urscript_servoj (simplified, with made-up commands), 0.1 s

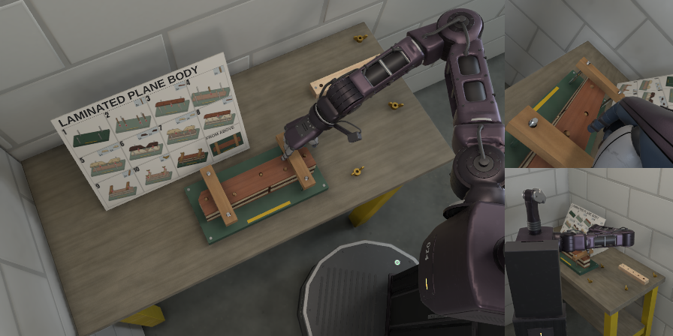R joints 71 88 -86 129 73 -43 12, 390 -260 145, -1 0 -100, 83 55 -1, 49, tips 13 -5 105, 13 78 107, 5 37 62, -8 34 55, -18 33 50. Torso joints 721. Base. Camera 442 186 1177, 5 -35 -94, -99 -16 1
servoj([1.2464, 1.5354, -1.5085, 2.2473, 1.2668, -0.7481, 0.2100])
rq_move(99)
set_thumb([0.013, -0.005, 0.105])
set_index([0.013, 0.078, 0.107])
set_middle([0.005, 0.037, 0.062])
set_ring([-0.008, 0.034, 0.055])
set_little([-0.018, 0.033, 0.050])
set_torso([0.721])
set_base([0.000, 0.000, 0.0000])

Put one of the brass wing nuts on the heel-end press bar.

servoj([1.2335, 1.5790, -1.5060, 2.2707, 1.1471, -0.7604, 0.4124])
rq_move(138)
set_thumb([0.013, 0.007, 0.105])
set_index([0.013, 0.073, 0.105])
